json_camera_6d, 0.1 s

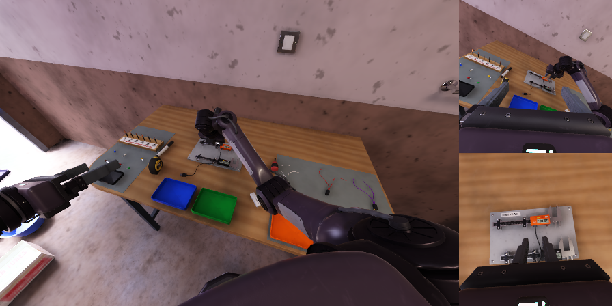R -56 -50 740, 14 30 94, 96 21 -21, 28. L -315 34 362, 30 -40 87, 93 -10 -36, 110. Camera 609, 0 -70 -72
{"right": {"position": [-0.056, -0.050, 0.740], "rotation": [0.255, -0.932, 0.257, 0.957, 0.206, -0.205], "gripper": 0.028}, "left": {"position": [-0.315, 0.034, 0.362], "rotation": [-0.227, -0.912, -0.341, 0.928, -0.096, -0.360], "gripper": 0.110}}

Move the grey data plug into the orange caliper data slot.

{"done": true}
